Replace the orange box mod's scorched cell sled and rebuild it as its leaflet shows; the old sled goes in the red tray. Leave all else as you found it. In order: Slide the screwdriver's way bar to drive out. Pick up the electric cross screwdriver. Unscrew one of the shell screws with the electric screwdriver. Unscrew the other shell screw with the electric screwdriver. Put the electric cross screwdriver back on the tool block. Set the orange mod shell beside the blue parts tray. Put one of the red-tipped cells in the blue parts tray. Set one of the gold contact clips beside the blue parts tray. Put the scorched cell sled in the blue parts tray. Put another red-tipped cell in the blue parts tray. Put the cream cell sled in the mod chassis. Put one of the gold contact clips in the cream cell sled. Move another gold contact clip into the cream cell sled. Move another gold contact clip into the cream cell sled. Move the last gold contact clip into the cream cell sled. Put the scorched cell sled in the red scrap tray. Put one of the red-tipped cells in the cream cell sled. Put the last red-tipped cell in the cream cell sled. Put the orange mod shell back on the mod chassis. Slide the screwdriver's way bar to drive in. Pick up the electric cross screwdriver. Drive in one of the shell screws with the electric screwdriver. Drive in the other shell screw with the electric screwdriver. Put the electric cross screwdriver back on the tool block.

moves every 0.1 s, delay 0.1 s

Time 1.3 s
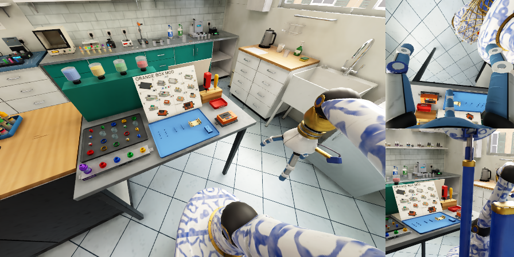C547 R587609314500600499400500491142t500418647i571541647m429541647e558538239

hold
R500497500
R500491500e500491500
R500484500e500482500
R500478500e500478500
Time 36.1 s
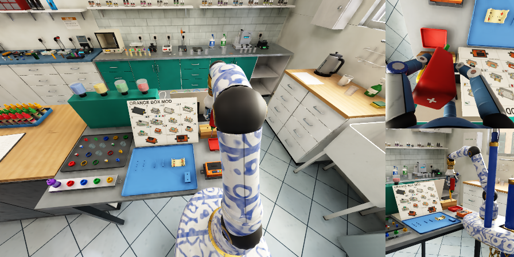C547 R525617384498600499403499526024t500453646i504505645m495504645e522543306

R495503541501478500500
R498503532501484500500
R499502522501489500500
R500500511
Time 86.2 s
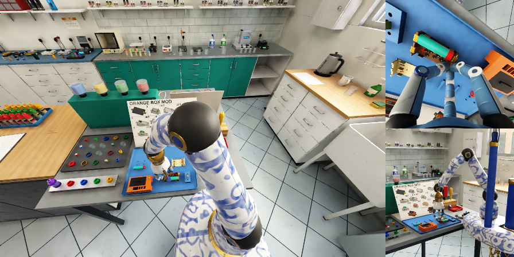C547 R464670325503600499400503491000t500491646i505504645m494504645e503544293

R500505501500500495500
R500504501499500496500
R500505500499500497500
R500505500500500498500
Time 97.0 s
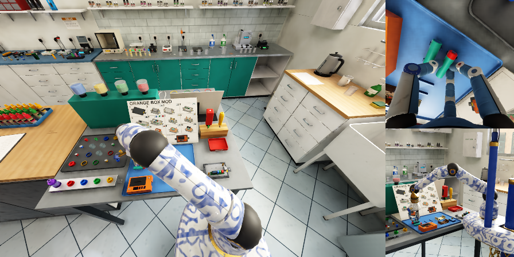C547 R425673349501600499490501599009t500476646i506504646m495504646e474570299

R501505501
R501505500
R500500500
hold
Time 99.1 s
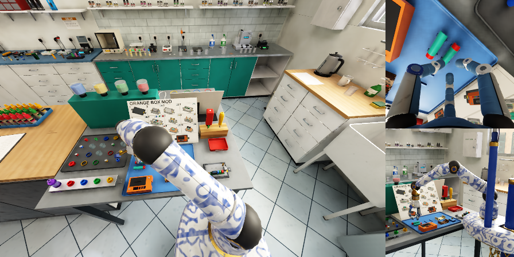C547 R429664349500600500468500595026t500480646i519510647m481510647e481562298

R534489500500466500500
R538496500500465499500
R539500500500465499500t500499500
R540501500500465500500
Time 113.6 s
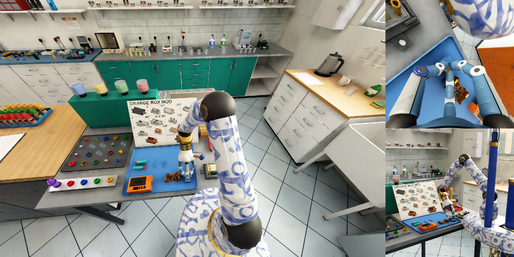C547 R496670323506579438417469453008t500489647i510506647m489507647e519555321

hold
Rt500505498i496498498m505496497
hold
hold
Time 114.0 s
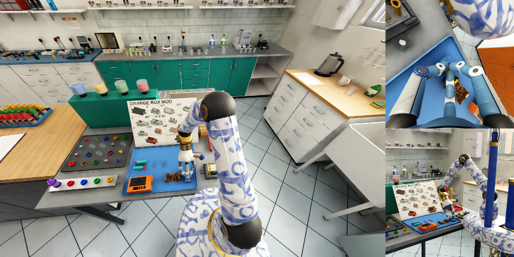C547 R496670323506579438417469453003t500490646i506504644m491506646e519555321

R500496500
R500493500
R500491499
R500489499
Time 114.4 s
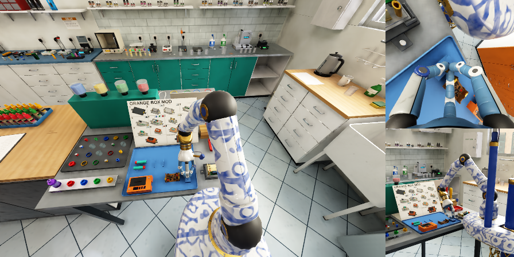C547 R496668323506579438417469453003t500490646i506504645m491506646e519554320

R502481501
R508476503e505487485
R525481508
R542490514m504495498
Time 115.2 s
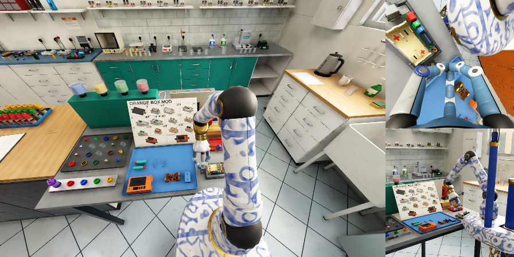C547 R521657332505579439418468453003t500490646i506504644m490506647e532549316

R551505517
R543510514
R526514509
R509515504
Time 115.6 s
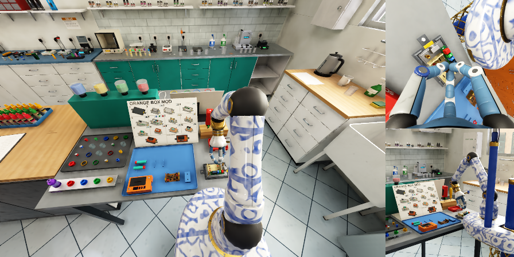C547 R541660338505578438418468453003t500490646i506504644m490506647e538553321

R501510501
Ri499499500m504494497
hold
hold
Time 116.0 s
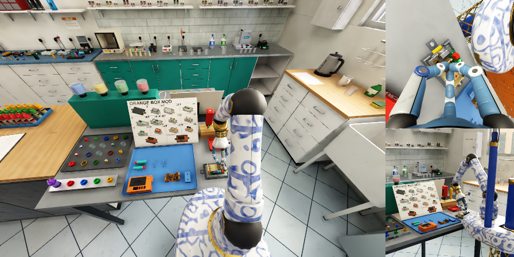C547 R542664339506579438418469452003t500490646i506504645m490506647e538554323

hold
R500500500
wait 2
R500501500
R500503501
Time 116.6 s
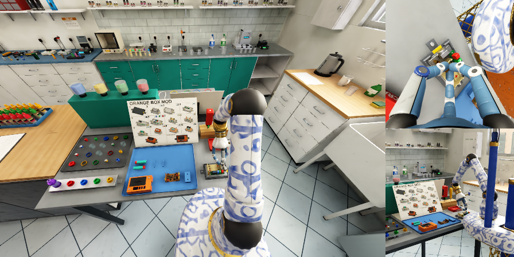C547 R542664339506579439418469452003t500490647i506503645m490506647e538554323

R500504501
R500504500
R500504500
R500505500
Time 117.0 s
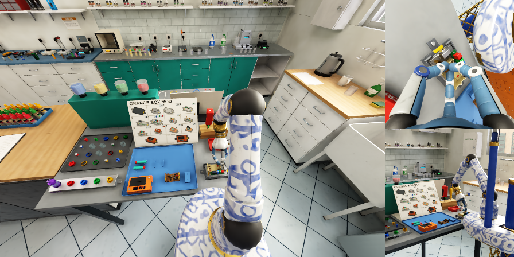C547 R542665339506579438418469452003t500490647i506503645m490506647e538555324

R499504500
hold
R500500500
hold
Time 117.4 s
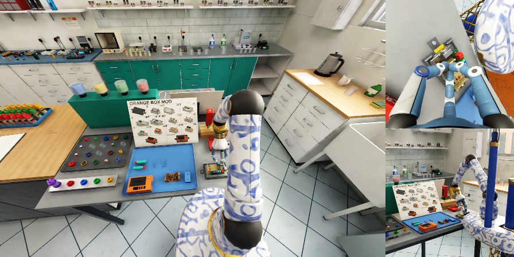C547 R542667339506579438418469452003t500490647i506503645m490506647e538556325

hold
Rt500502499m502497498
Rt500499500i499500500m501500500
Ri501501500m499500500
Rt500498500i502501500m498501500
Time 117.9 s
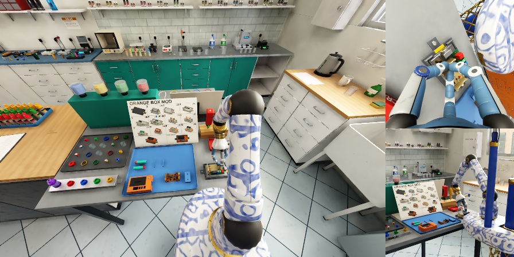C547 R542667339506579439418469452003t500490647i506503645m490506647e538556325

Rt500497500i503501500
Rt500496500i503502500m498501499
Rm498501500
Rt500496501
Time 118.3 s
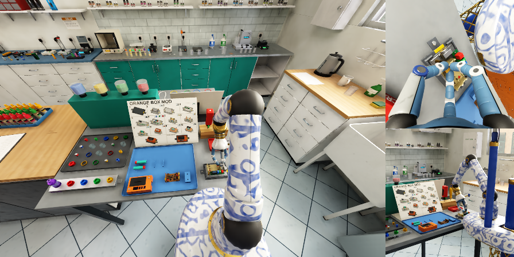C547 R542667339506579439418469452008t500488646i508505645m488508646e538556325

R500495500t500495501i501500500m500499500e496497498
R501486500t500495502
R491480499t500498501i501500501m501499500
R475480497t500501500i502501501
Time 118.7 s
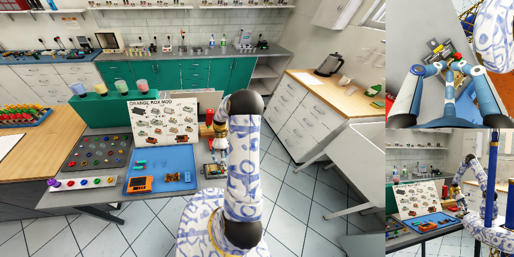C547 R542664339506579439418469452012t500484647i509505645m487507646e538554323

R459486496500501500500i503502501
R449494495
R444499495i502501501
R442501495
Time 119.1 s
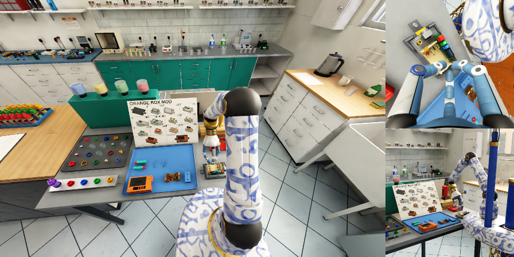C547 R523658337506579439417470453013t500485647i512507646m488507647e529552319

R442501495
R442501495500501501500
R444503495500502501500
R449507495e476511504
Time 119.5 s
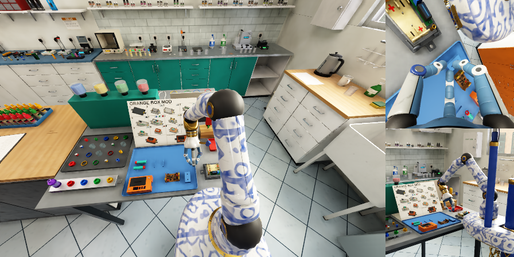C547 R500659335506579439417470453013t500485647i513507647m488507647e522554320

R461512496
R479516498
R494513500
R500506501
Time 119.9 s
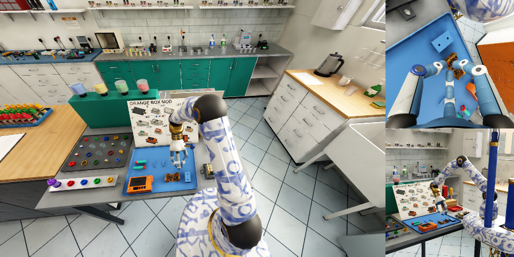C547 R484663334506579439417470453013t500485647i513507647m488507647e514559323

hold
hold
hold
hold
hold
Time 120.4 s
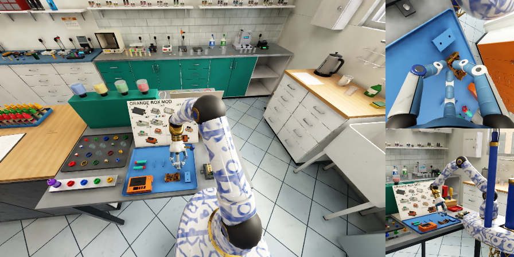C547 R484665334505579439417469454013t500485647i513507647m488507647e514560324

hold
R500502494t500498500i502501500m498502500
R500505489500499500500
R500507486500498500500m498501500
R499508485
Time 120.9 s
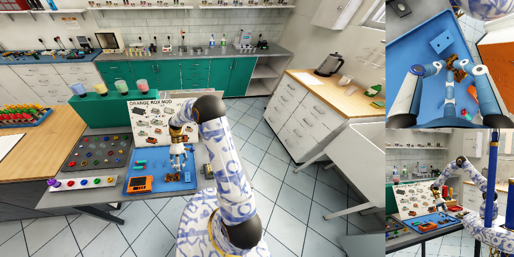C547 R484667331506579439417469453017t500483647i514508647m486508647e513559323

R500508488500499500500
R500508494
R500507498
R500505499
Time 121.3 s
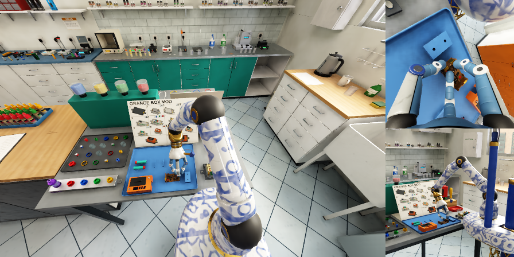C547 R483671327506579439418469452018t500483647i515508647m486508647e512560323

R500503499
hold
hold
hold
Rt500505500i495497500m504498500
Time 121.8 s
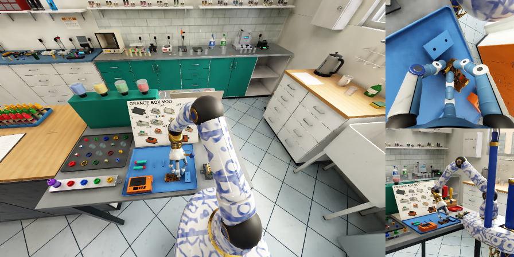C547 R483672327506579439418469452018t500483647i515508647m486508647e512560323

hold
Rt500505500i495497500m504498500
Rt500501499i498499499m502499499
Rt500504498i494497497m506497497
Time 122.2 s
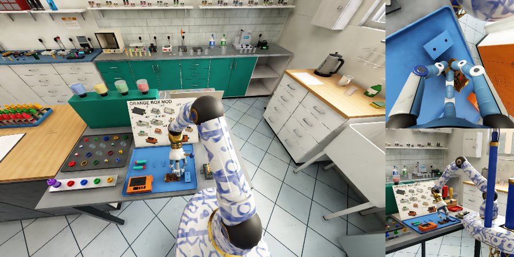C547 R483671327506579439418469452008t500488647i510506647m489507647e512560323

Rt500505498i494497497m506496497
hold
Rt500503499i498499499m503497499
Rt500502499m502497499
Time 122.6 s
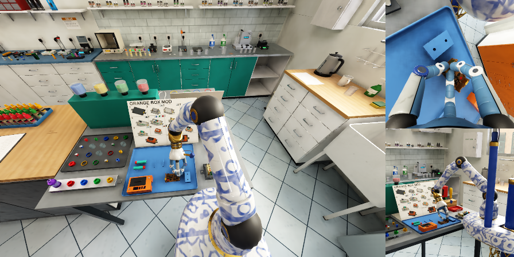C547 R483671327506579439418469452004t500489646i507504645m491506646e512560323

hold
hold
R499498500501500495500i499499499
R498496500502500490500
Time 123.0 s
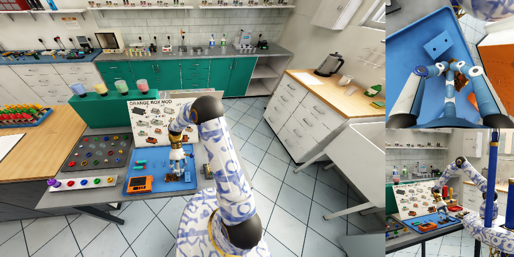C547 R483671326509579439417472452004t500489646i507504645m491506646e511560323

R498494499502500488500
R499491499501500489500
R500483500
R504476500500500501500
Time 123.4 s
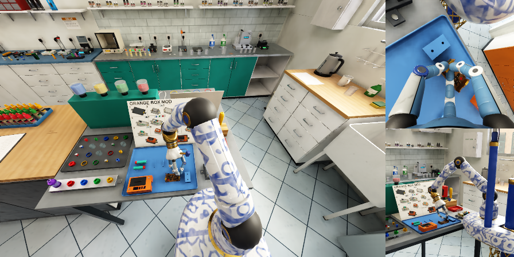C547 R483666326520578441414485451004t500489646i506504645m491506646e507559320

R522478502499500505500
R540484505499500506500
R552491507499500505500
R557496507499500504500e525489496
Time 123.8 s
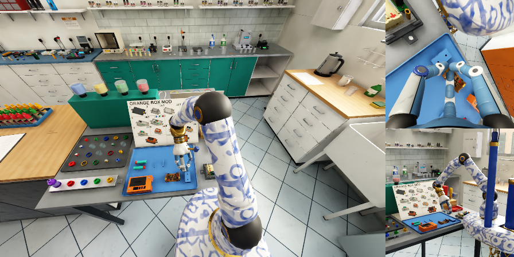C547 R498659328513579440415478452004t500489646i506504645m491506646e518551316

R558498507499500503500t500503499i498499500m503496498
R559497507499500503500i498499499
R560497508500500503500t500504498m504496497
R558498507500500502500i498499499
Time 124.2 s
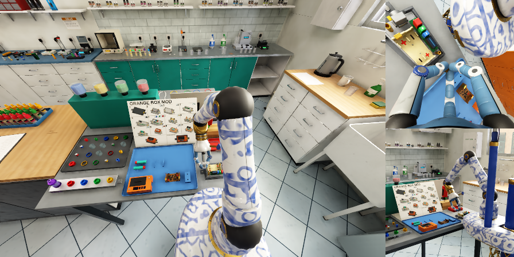C547 R523658331508579439416472453003t500489646i506503644m491506646e529548315

R553503506500500502500
R545508506500500502500
R527513504
R510515502500499500500
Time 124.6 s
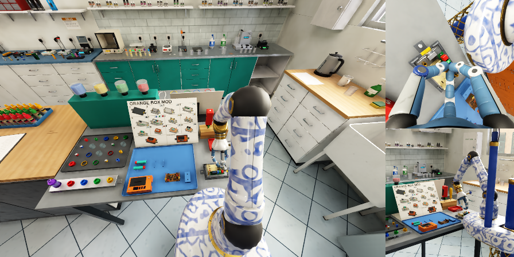C547 R542661333505579439417469453002t500489646i505503644m491506646e537550318

R501510500
hold
hold
hold
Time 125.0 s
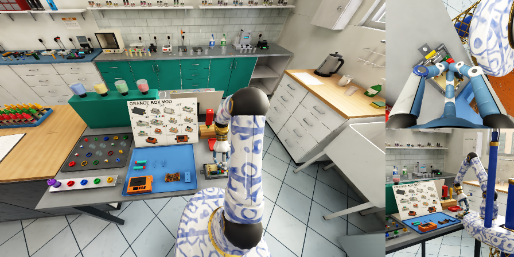C547 R542664333505579439417469453002t500489646i505503644m491506646e538552320

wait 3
R500501500m503495498
R500503500499502499500
R500504499
R500504499
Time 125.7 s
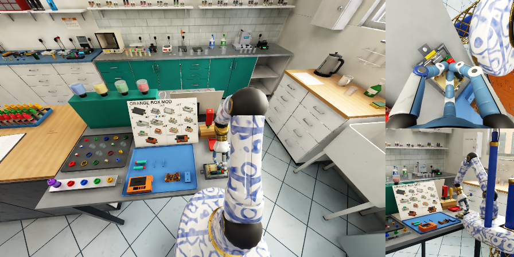C547 R542665333505579438416470454003t500489646i505503644m490506646e538552321

R500503499
R500503500
R500503500
hold
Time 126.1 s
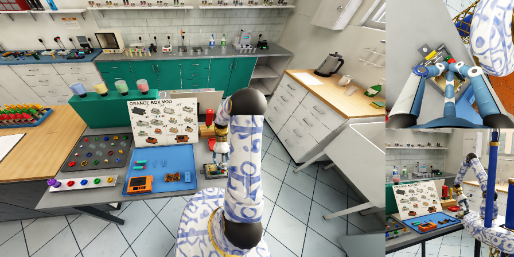C547 R542666333505579438416470454003t500489646i505503644m490506646e538553322

hold
hold
Rt500502499i499500500m502498499
Rt500499500i499500500m501500500
Ri501500500m499500500
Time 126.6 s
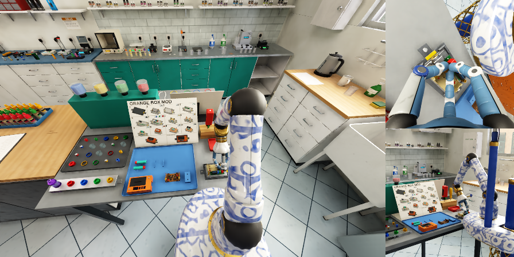C547 R542667333505579438416470454003t500489646i505503645m490506646e538553322

Rt500498500i502501500m498501500
Ri503501500
hold
Ri503502501
